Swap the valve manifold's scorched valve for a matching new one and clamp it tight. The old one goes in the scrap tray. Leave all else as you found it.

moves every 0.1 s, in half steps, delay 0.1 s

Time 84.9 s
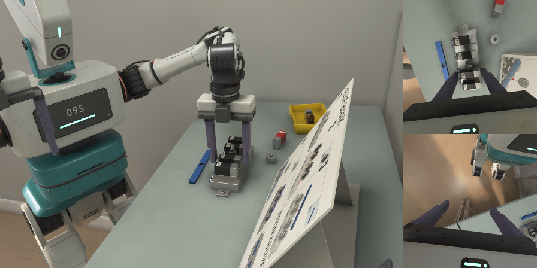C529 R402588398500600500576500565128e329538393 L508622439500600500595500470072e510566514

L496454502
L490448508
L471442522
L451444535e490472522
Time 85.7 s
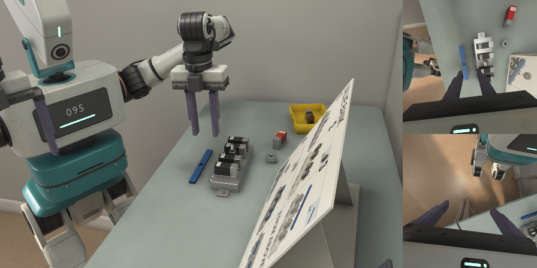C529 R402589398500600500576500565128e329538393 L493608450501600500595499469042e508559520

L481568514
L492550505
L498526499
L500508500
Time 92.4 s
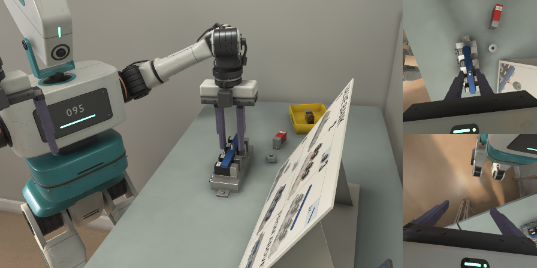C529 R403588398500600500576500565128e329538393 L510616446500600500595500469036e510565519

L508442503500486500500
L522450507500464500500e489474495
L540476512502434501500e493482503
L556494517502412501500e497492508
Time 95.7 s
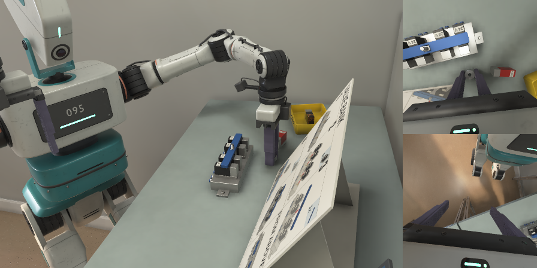C529 R403588398500600500576500565128e329538393 L537633453500600500540500592028e512570524

L500500500500500500490
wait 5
L500480500
L500460500
L498454499
L498452499
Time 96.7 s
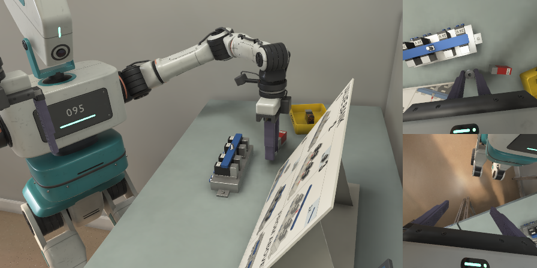C529 R403588398500600500576500565128e329538393 L537627453500600500540500592028e511568523

L500428500500498500500
L496406499500492500500e484458485
L482412495501474498500
L468436491501450498500
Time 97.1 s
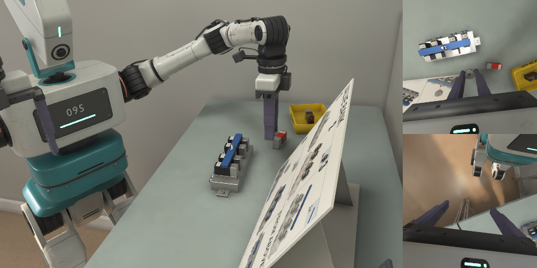C529 R403588398500600500576500565128e329538393 L536611453500600499535501594028e510563521

L454468487500424500500
L442488483499406502500e489478502
L437498483499398502500e487476501
L434500483501396503500e488478500
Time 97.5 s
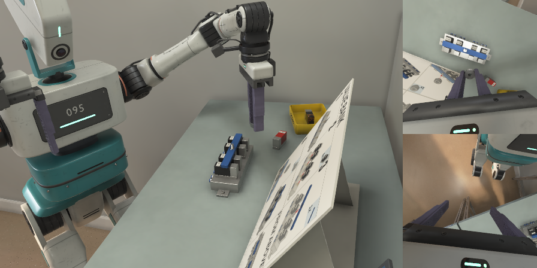C529 R403589398500600500576500565128e329538393 L523605449501600500466500594028e506556520

L437500483499400502500e488478497
L444502483499410502500e488480497
L460514488499434502500
L477524495499460502500
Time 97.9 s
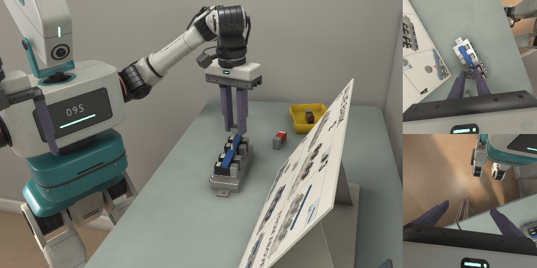C529 R402589398500600500576500565128e329538393 L512606446500600500419500558028e504552520

L491518499500482500500
hold
hold
L500500500
hold
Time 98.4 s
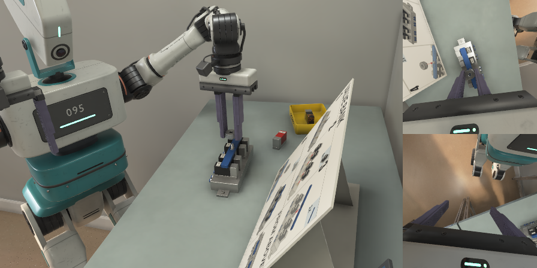C529 R403588398500600500576500565128e329538393 L510609446500600500412500548028e504552520

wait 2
L501512503
L502522504
L502524501
L500518500
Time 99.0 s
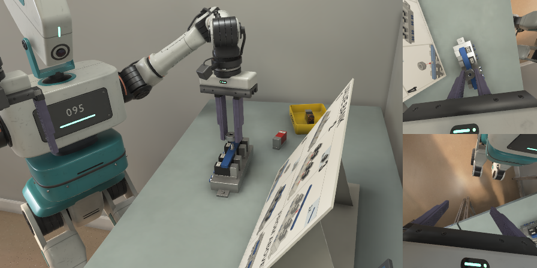C529 R403588398500600500576500565128e329538393 L511611446500600500412500548028e505553521

L500516500
L502512501
L500508500
L500504500
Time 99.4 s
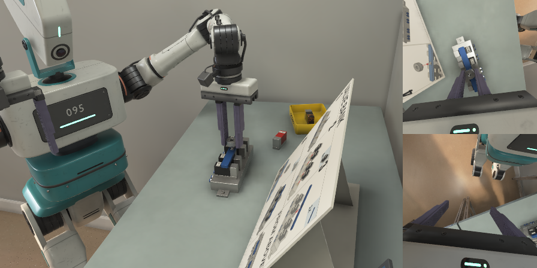C529 R403588398500600500576500565128e329538393 L511615446500600500412500548028e505555521

hold
L500504500
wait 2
L500504500500548500500e503504499
L500504500500598500500
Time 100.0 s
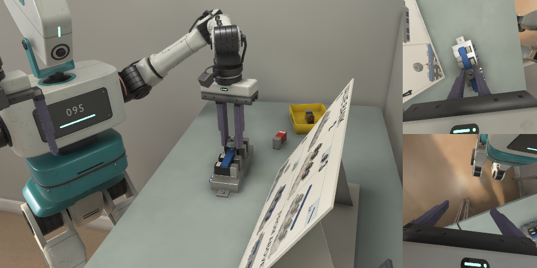C529 R402588398500600500576500565128e329538393 L511615446500600500420500560028e506555521

L500504500500618500500
L499504502500620500500e508516498
L499504502500620500500
L499504502500620500500
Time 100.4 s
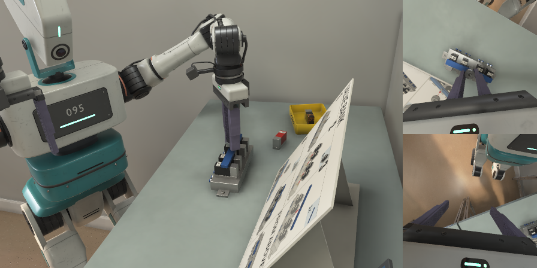C529 R403589398500600500576500565128e329538393 L511615446500600500485500599028e507558521

L499504502500620500500e507516500
L499504502500620500500
L498504503500620500500
L499504504500620500500e506514502
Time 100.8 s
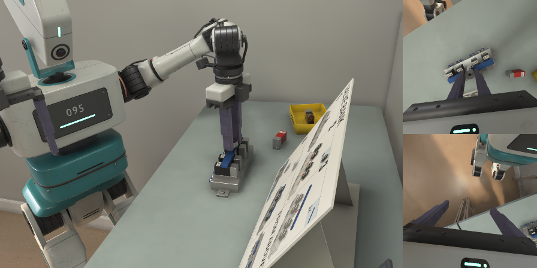C529 R402589398500600500576500565128e329538393 L511615446500600500567500574028e509561520

L499504504500620500500
L499504504501620498500
L499504504501620498500e506512499
L501504506501620498500
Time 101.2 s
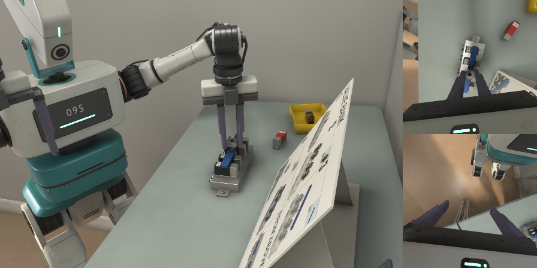C529 R403588398500600500576500565128e329538393 L510615446499600500598500482028e510565519

L502504504501620498500e503510502
L502504504501620498500
L502504504499620497500
L502504504499620497500e504512501
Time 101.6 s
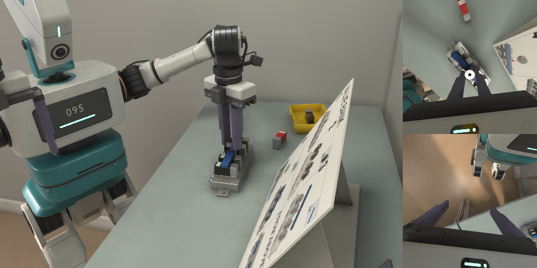C529 R402589398500600500576500565128e329538393 L510615446499600500548500412028e511568518

L502504504499620497500
L503504502498620499500
L503504502500620500500e503510499
L503504502500620500500
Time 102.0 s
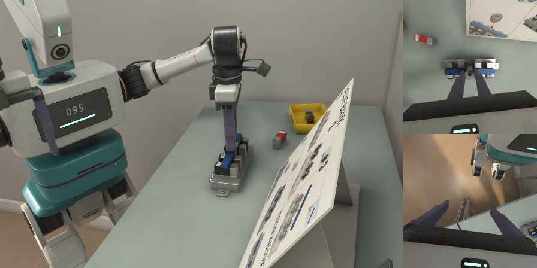C529 R402588398500600500576500565128e329538393 L510615446500600500471500404028e512570518

L503504502500620500500
L503504502500612500515e503508499
L502504501500570500500
L502504501500526500500
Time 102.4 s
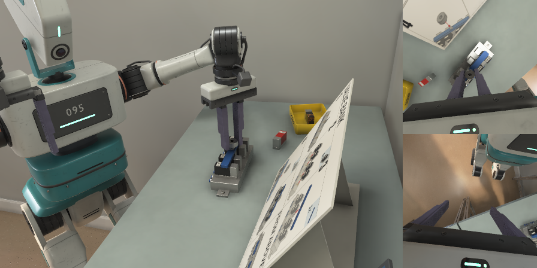C529 R402588398500600500576500565128e329538393 L510615446500600500409500459028e512572517

hold
hold
hold
L500500500498492499500
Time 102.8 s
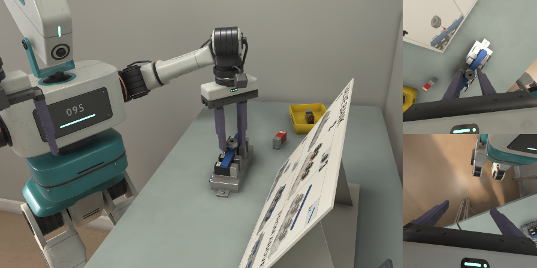C529 R403588398500600500576500565128e329538393 L511616446500600500408500461043e512572517

L500498500500450500500
L500496500500406500500
L500498500500386500500e496486502
L500498500500382500500
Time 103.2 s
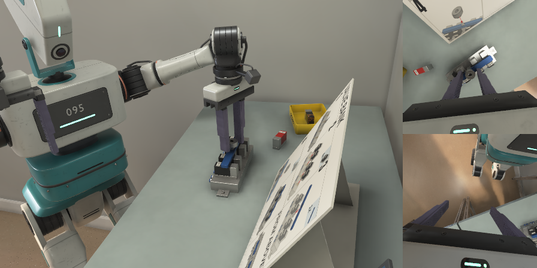C529 R403588398500600500576500565128e329538393 L511616446500600500436500423043e512572518

L498498499500380500500
L501500498500380500500e496488502
L500500500500382500500
L500500500499382502500e495486504
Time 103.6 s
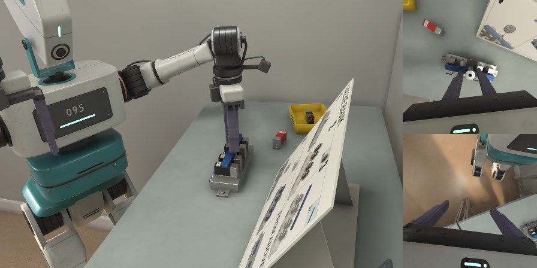C529 R403588398500600500576500565128e329538393 L511615446500600500521500402043e512569518

L500500500499382502500
L500500500502382501500
L500500500502382501500e494486501
L500500500500382500500
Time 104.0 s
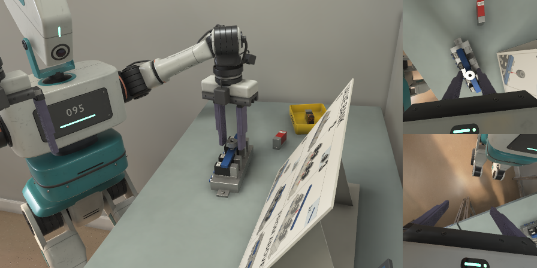C529 R403588398500600500576500565128e329538393 L511615446500600500594500465043e510566519

L500500500500380500500
L500502500500380500500e495486504
L500500500500382500500
L498498499499382502500
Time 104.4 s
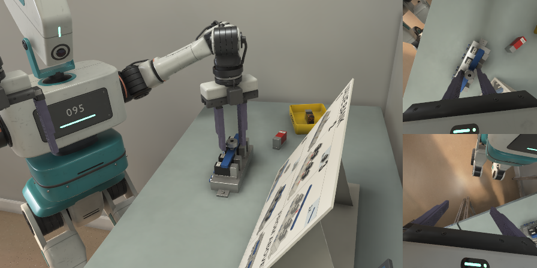C529 R403588398500600500576500565128e329538393 L511615446500600500591500542043e510564520

L500500500499382502500e493484503
L500500500500382500500
L500500500500382500500
L500500500499382502500e492484502
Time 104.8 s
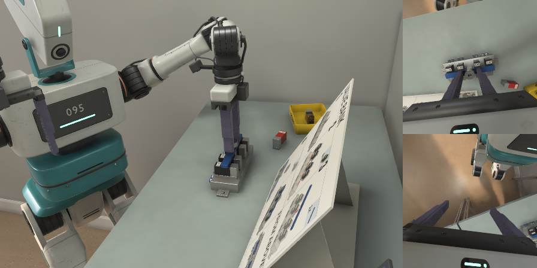C529 R402588398500600500576500565128e329538393 L511615446501600500513500599043e508560520

L500500500499382502500
L500498500500382500500
L500500500500382500500e492482502
L500500500499388502460
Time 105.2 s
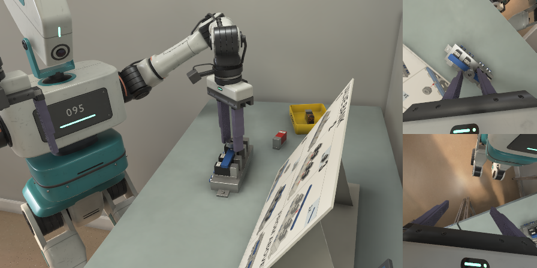C529 R403588398500600500576500565128e329538393 L511615446500600500440500580043e507557521

L500500500499430502460
L500502500500476500460
L500500500500498500460
hold
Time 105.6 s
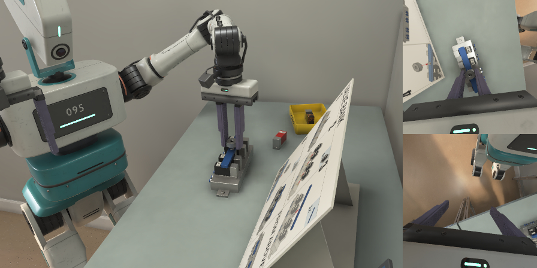C529 R403588398500600500576500565128e329538393 L511615446500600500412500548029e506555521

hold
L500500500500508500500
L500500500500550500500e500502500
L500500500500594500500
